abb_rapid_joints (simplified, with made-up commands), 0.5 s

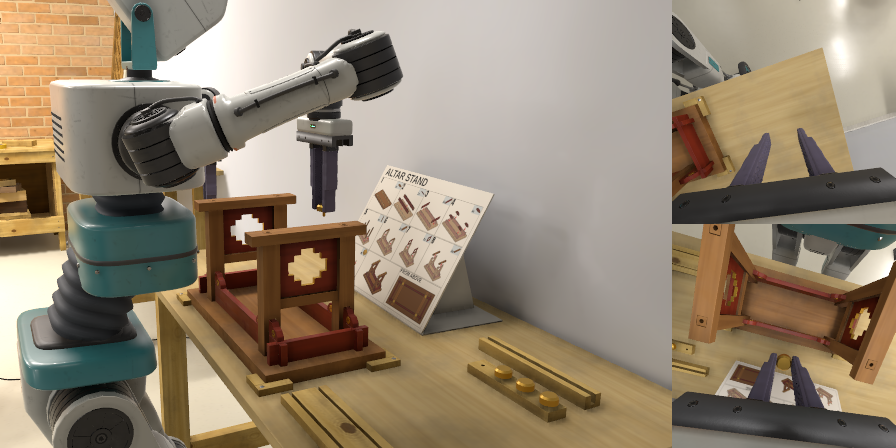R joints 113 21 -96 101 -68 88 73, 399 -41 238, 0 0 -100, -11 99 0, 27. L joints 100 95 -93 125 -87 97 21, 311 419 159, 0 1 -100, 17 98 1, 49. Torso joints 340. Base. Camera -170 -1189 494, 45 86 -22, 89 -46 1
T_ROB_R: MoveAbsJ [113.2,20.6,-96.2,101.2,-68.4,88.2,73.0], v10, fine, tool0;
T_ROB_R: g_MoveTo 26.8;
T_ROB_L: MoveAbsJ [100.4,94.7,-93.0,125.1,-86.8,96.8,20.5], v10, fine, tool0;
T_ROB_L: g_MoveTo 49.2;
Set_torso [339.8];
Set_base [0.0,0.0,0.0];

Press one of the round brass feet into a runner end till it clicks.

T_ROB_R: MoveAbsJ [114.8,2.5,-89.3,90.3,-65.2,91.4,63.2], v300, fine, tool0;
T_ROB_R: g_MoveTo 0.4;
T_ROB_L: MoveAbsJ [100.4,94.8,-93.0,125.1,-86.7,96.8,20.4], v10, fine, tool0;
Set_base [-0.1,0.0,0.0];
